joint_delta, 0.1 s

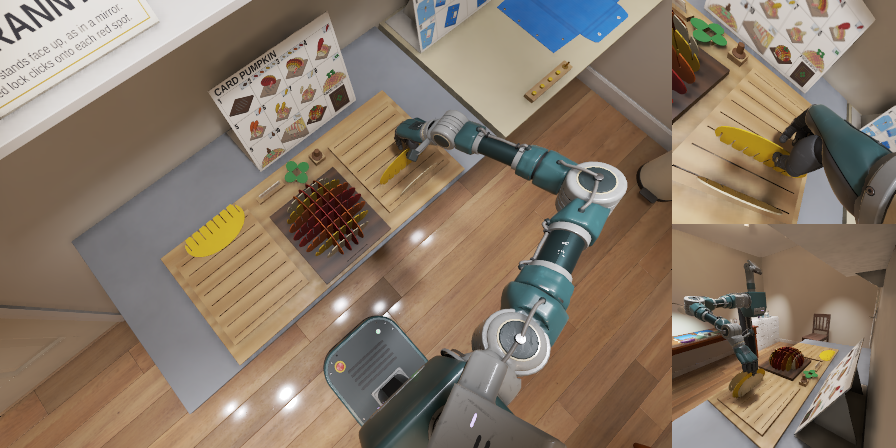R joints 78 80 -99 88 81 -38 13, 518 -464 121, -10 0 -100, 100 0 -10, 8, tips 15 30 124, 15 63 126, 6 44 74, -10 40 66, -21 39 60. Torso joints 766. Base. Camera 272 34 1082, 20 -19 -96, -65 -76 1

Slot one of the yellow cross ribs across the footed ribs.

R495500498500497507503501t500500500i500500500m500500499r500500500l500499500 B500500500
